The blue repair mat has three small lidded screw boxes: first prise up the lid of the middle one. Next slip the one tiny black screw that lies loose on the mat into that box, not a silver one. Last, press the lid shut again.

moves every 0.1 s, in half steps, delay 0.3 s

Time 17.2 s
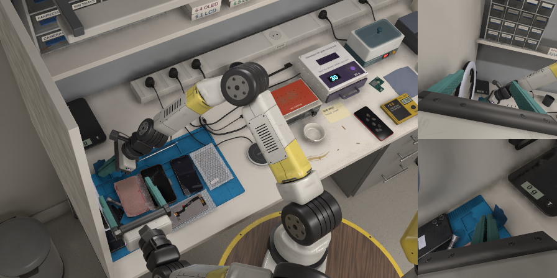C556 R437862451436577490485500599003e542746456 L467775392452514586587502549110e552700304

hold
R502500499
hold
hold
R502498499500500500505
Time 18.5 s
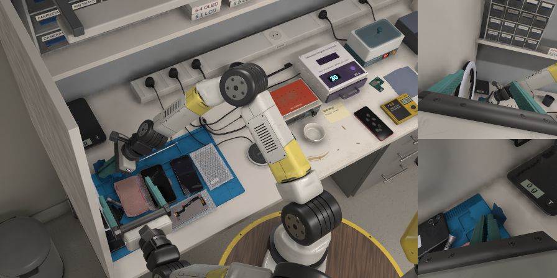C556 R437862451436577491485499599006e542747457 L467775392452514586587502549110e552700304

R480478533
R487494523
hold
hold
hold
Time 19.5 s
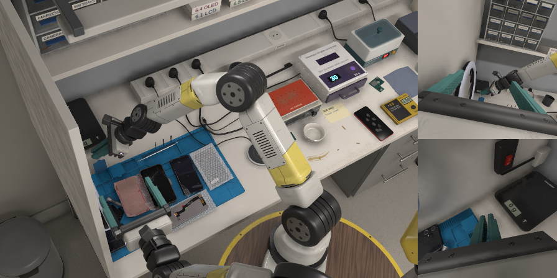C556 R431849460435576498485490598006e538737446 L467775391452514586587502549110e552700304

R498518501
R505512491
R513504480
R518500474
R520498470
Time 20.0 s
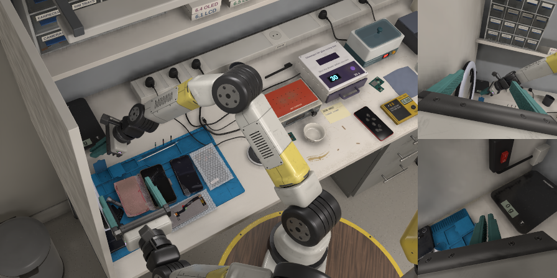C556 R429853463435576499485489598006e536740447 L467775391452514586587502549110e552700304

R521504469
R520510470
R519516473
R515518473
R513520477
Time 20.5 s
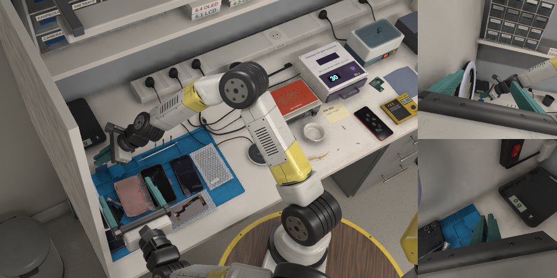C556 R434854456435576499485489598006e540740450 L467775391452514586587502549110e552700304

R513524480
R510526487
R507528490
R504524495
R502520496
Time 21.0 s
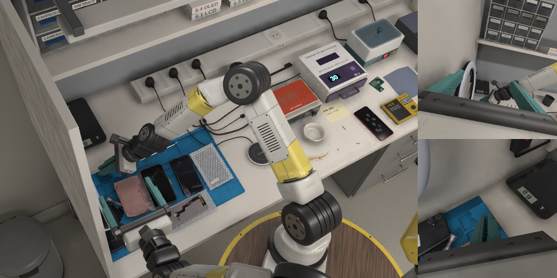C556 R437859451435576499485489598006e543744456 L467775391452514586587502549110e552700304

R502516499
R500514500
hold
hold
R504492502
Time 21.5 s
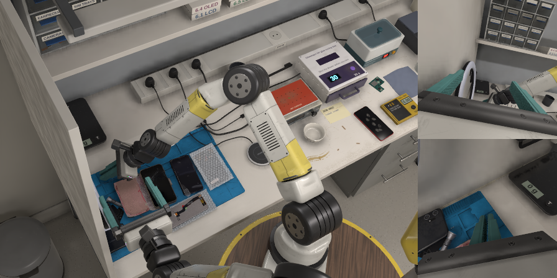C556 R438865450435576499485489598006e544751461 L468775391452514586587502549110e552700304

R507474502500500500540
R518452501500500500540
R533438497500500500540
R549430495500500500540
R559426495500500500540
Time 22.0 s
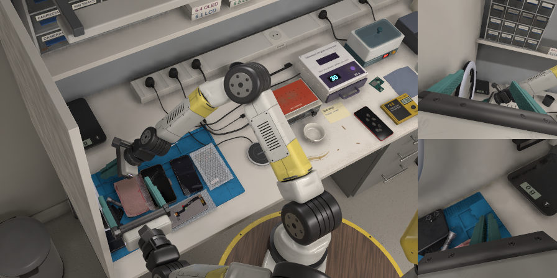C556 R439862450435576498485489598006e544749460 L467775392452514586587502549110e552700304

R561428494500500500540
R556434495500500500535
R545448496
R530464497
R515482496
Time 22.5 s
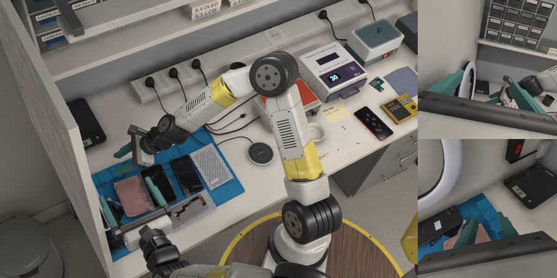C556 R453842449435576499485489598046e558730453 L468775391452514586587502549110e552700304

R506494498
hold
hold
hold
hold
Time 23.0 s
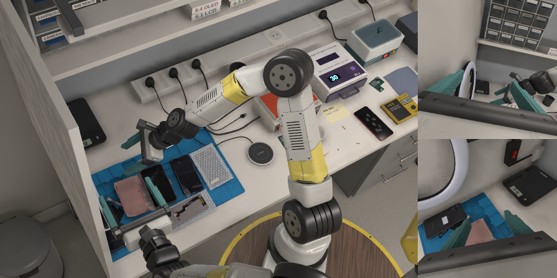C556 R458836449435576499485489598080e565722447 L467775391452514586587502549110e552700304

hold
hold
hold
hold
hold
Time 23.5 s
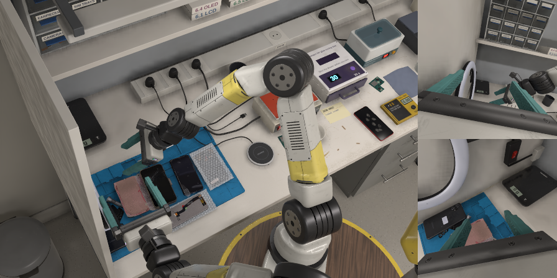C556 R458836449435576499485489598080e565722447 L467775391452514586587502549110e552700304

hold
hold
hold
hold
hold
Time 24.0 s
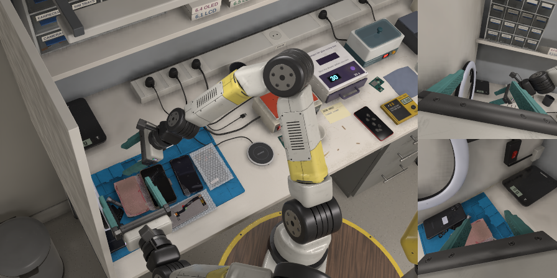C556 R458836449435576499485489598080e565722447 L467775391452514586587502549110e552700304

done
